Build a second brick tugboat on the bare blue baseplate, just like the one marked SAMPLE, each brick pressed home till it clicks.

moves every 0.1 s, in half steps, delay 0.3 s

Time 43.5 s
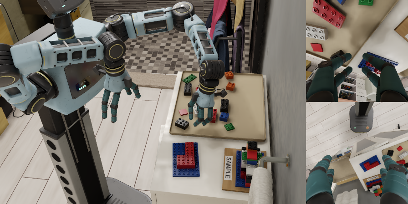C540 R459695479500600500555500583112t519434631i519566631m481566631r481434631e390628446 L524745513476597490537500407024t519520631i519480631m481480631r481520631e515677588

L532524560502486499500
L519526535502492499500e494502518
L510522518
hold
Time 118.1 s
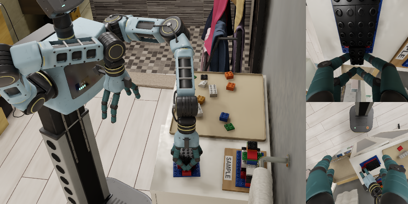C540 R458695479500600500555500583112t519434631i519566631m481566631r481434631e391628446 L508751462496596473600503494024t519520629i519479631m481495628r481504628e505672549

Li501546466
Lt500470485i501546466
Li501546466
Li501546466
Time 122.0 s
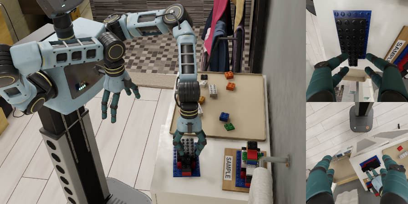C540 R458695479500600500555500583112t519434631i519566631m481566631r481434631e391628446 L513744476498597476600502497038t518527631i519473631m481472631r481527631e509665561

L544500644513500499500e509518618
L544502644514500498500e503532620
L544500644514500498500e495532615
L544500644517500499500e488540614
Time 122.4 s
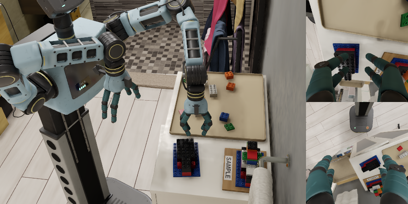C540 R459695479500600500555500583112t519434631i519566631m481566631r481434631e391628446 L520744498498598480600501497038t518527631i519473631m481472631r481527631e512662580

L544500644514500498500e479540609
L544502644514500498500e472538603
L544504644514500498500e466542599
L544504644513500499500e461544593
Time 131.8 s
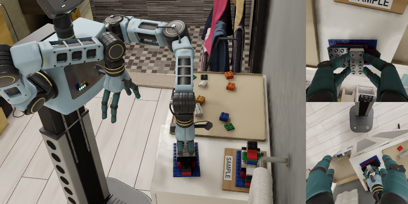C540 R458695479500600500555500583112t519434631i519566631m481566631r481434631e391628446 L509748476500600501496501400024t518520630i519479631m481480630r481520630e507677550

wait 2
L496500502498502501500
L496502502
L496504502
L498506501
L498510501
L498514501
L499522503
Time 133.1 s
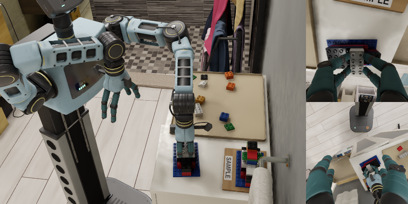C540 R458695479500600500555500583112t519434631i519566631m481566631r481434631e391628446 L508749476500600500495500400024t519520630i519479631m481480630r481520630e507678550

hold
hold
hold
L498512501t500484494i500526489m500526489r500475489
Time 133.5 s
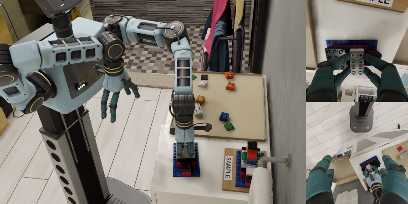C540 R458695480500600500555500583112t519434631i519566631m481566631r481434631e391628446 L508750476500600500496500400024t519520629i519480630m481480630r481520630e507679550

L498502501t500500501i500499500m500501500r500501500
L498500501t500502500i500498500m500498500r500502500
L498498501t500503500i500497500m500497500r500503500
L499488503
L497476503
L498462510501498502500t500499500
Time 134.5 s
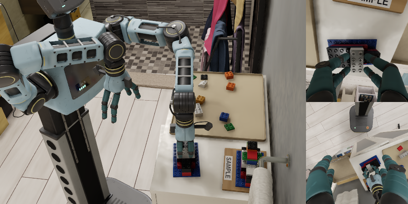C540 R459695479500600500555500583112t519434631i519566631m481566631r481434631e390628446 L508747476499600501496500400032t519524630i519476631m481476630r481524630e507677551

L524484629499490513500t500505500
L527490645500490515500t500502500e529492640
L527496649501488517500i500499500
L526500652502488519500
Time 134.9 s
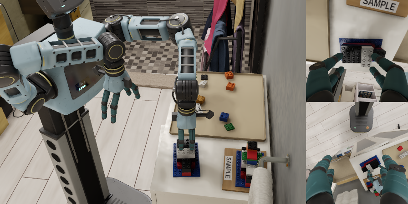C540 R458695479500600500555500583112t519434631i519566631m481566631r481434631e390628446 L510741485495600500498500400066t519541631i519459631m481459631r481541631e511674561

L525504650502486519500
L525510650501488517500
L523518647500488515500
L522530632500490515500
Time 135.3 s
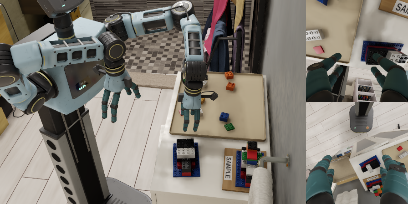C540 R459695479500600500555500583112t519434631i519566631m481566631r481434631e390628446 L514740508487599499505499400070t519543631i519457631m481457631r481543631e515673584

L518538614501492513500
L513548586500494511500
L507552558
L503544532
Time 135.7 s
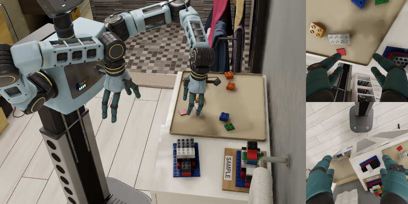C540 R459695479500600500555500583112t519434631i519566631m481566631r481434631e391628446 L518742531479598496512499401070t519543631i519457631m481457631r481543631e511677606

L500532515
L498518505
hold
hold
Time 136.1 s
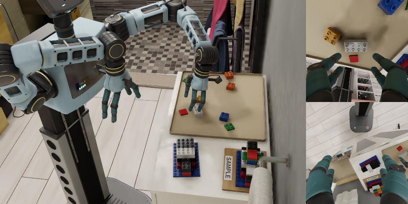C540 R459695480500600500555500583112t519434631i519566631m481566631r481434631e391628446 L520750542474596496514499401070t519543631i519457631m481457631r481543631e508681615

hold
L497500499
hold
hold
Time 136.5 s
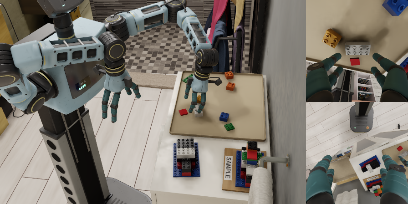C540 R459695479500600500555500583112t519434631i519566631m481566631r481434631e391628446 L520752543474597496514500401070t519543631i519457631m481457631r481543631e508682615

L498498501500498500500
L498500501
L499508498
L501518497e505496487
L501526497e507502486
L499530498e505500487
L497524499e505506491
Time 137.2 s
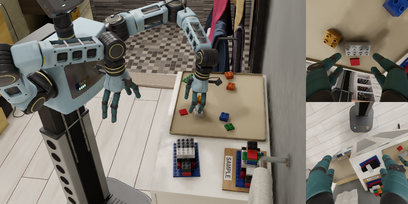C540 R459695479500600500555500583112t519434631i519566631m481566631r481434631e391628446 L520753543474596496515500401070t519543631i519457631m481457631r481543631e508682615

Lt500494500i500506500m500507500r500495500
L498506501t500488500i500512500m500513500r500488500
L496504502t500488500i500512500
Lt500501500i500499500m500512500r500488500
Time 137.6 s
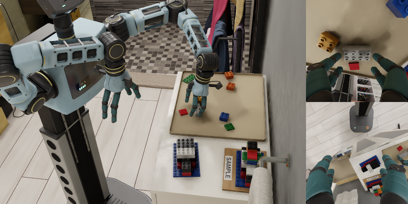C540 R459695479500600500555500583112t519434631i519566631m481566631r481434631e391628446 L521757543474596496515500401070t519543631i519457631m481457631r481543631e508682613

Lt500493499i500511499m500508499r500492499
Lt500479495i500532492m500526492r500474492
Lt500466489i500549480m500540480r500460480
Lt500463487i500553476m500537478r500462478
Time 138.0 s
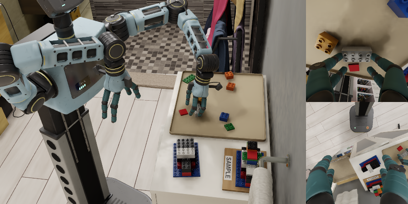C540 R459695479500600500555500583112t519434631i519566631m481566631r481434631e391627446 L521758543474597496515500401060t519537631i519461631m481470631r481532631e508682613

Lm500520488r500479488
Lt500465488i500553475m500516491r500484490
L498500501
Lm500516490r500483490
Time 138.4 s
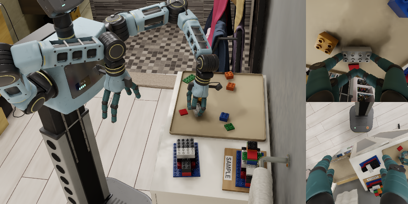C540 R459695479500600500555500583112t519434631i519566631m481566631r481434631e391627446 L521758543474597496515500401056t519535630i519462631m481495623r481506623e508682613

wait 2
L498490501
L498478501500502500500
L497460499500508500500
L497446497500518500500
L495438493500530500500
L495436487500540500500
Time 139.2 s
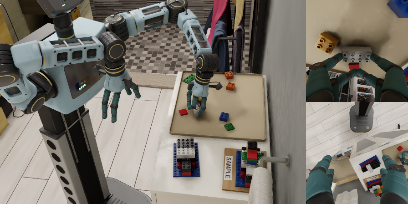C540 R459695479500600500555500583112t519434631i519566631m481566631r481434631e391628446 L521757543474597496515500401056t518535630i519462631m481495623r481506624e508682613

L492438477502548499500
L490444467502552499500
L487452455500552500500
L485460450500552500500
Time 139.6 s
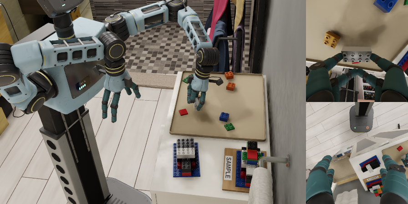C540 R459695480500600500555500583112t519434631i519566631m481566631r481434631e391627446 L520748542474597499501499400056t518535630i519462631m481495623r481506624e509680613

L485466444500552500500e518478429
L483472440500552500500
L482478438500552500500
L481484436500552500500
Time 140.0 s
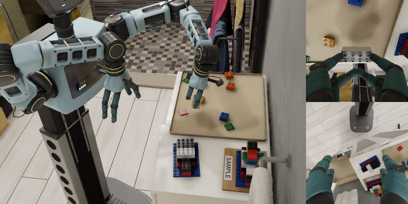C540 R459695479500600500555500583112t519434631i519566631m481566631r481434631e391627446 L519741537475597506476500403056t518535630i519462631m481495623r481506624e512677605

L481490436500552500500
L481492436500552500500
L481494434498552501500
L481496436498552501500
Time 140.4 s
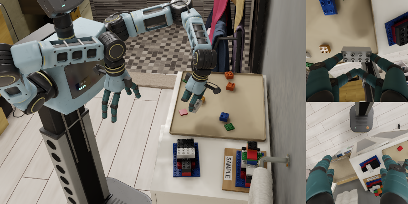C540 R459695479500600500555500583112t519434631i519566631m481566631r481434631e391628446 L517737526478597514446500416056t518535630i519462631m481495623r481506624e514674593

L481498436499552498500
L481500436499552498500
L481500434499552498500
L481500436498552501500
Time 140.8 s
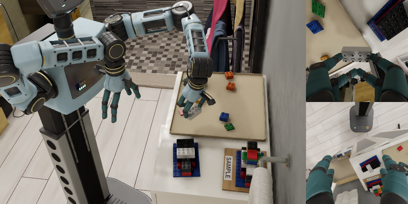C540 R459695479500600500555500583112t519434631i519566631m481566631r481434631e391628446 L515736517482596520427500432056t518535630i519462631m481495623r481506624e515674580

L481502436498552501500
L480504437498552501500
L480506439499552498500e475500430
L480508439499550498500e472502429
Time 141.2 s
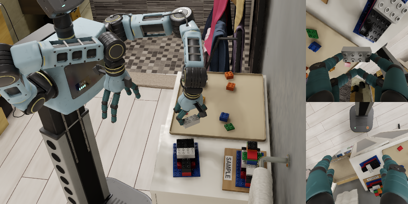C540 R459695479500600500555500583112t519434631i519566631m481566631r481434631e391628446 L513736505490596524409500459056t518535630i519462631m481495623r481506624e513674568

L483514444499542498500e473506436
L486520452497534499500e476512445
L490524467497522499500
L495520483
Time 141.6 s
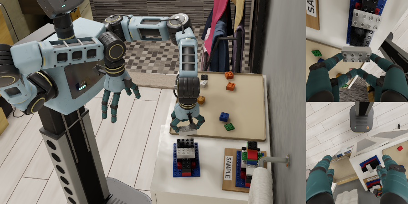C540 R459695479500600500555500583112t519434631i519566631m481566631r481434631e391628446 L510737496496596526401500484056t518535630i519462631m481495623r481506624e509674557

L498514494
hold
L499502503500500500500
hold
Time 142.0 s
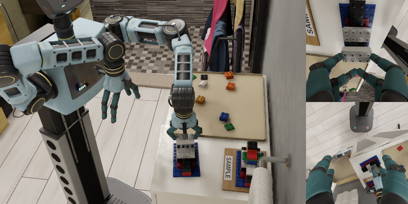C540 R458695479500600500555500583112t519434631i519566631m481566631r481434631e391628446 L509740488501596526400500503056t518535630i519462631m481495623r481506624e506676550

hold
hold
L496502502
L499508503
L499516503
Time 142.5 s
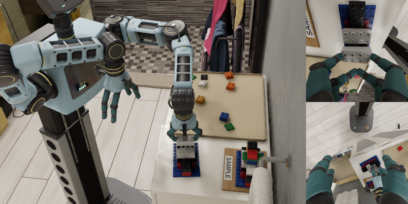C540 R458695479500600500555500583112t519434631i519566631m481566631r481434631e391628446 L509741488501597526400500503056t518535630i519462631m481495623r481506624e506677550

L499520503
L498522501
L497520499
L497516499
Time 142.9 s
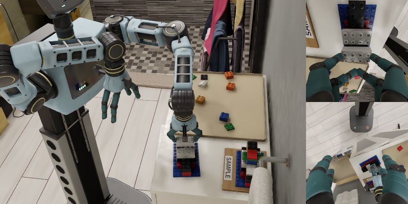C540 R458695479500600500555500583112t519434631i519566631m481566631r481434631e391628446 L509743488501597526400500503056t518535630i519462631m481495623r481506624e506677550

L497510499
hold
hold
hold
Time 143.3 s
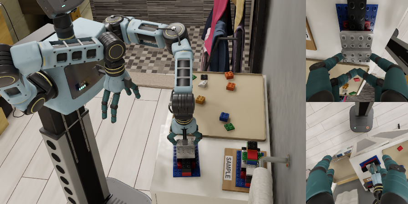C540 R458695479500600500555500583112t519434631i519566631m481566631r481434631e391628446 L509746488501597526400500503056t518535630i519462631m481495623r481506624e506679549

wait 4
L499500503
hold
L499502503
L499504503
L499510503
L499516503
L499522503
